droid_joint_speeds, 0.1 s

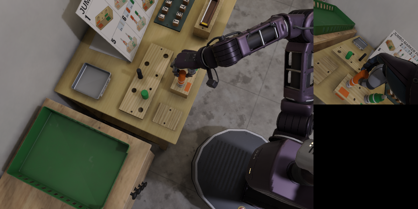R joints 146 49 -118 109 101 -68 53, 477 -157 155, 2 8 -100, 100 9 2, 18, tips 12 22 104, 21 52 106, 5 54 105, -8 36 47, -18 35 42. Torso joints 396. Base. Camera 412 137 920, 13 -21 -97, -91 -41 -3

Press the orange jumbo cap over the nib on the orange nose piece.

[-0.06, 0.03, -0.04, 0.09, -0.09, 0.07, 0.07, 0.96, 0.000, 0.000, 0.000, 0.000, 0.000, 0.000, 0.000, 0.000, 0.000, 0.000, 0.000, 0.000, 0.000, 0.000, 0.000, -0.003, 0.000, 0.000, 0.00]
